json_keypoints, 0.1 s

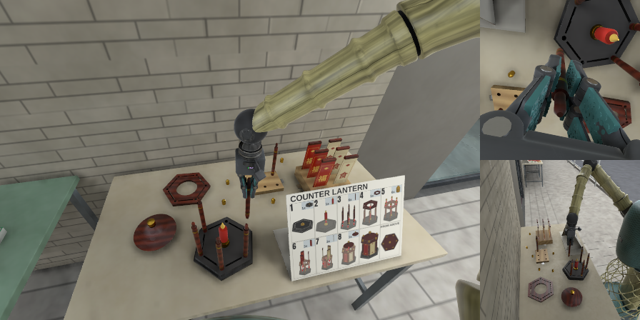R 587 -56 253, 1 0 -100, 2 100 0, 11. Base. Head -3 40. Camera 134 -5 760, 76 -4 -65, -5 -100 0
{"arm": {"points": [586.6, -56.2, 373.5, 586.9, -71.1, 253.4, 587.5, -40.6, 253.5]}, "base": [0.0, 0.0, 0.000], "head": [-0.052, 0.703]}

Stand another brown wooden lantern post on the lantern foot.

{"arm": {"points": [570.8, -50.7, 340.0, 570.6, -60.1, 220.0, 571.0, -40.1, 220.1]}, "base": [0.2, 0.0, 0.000]}
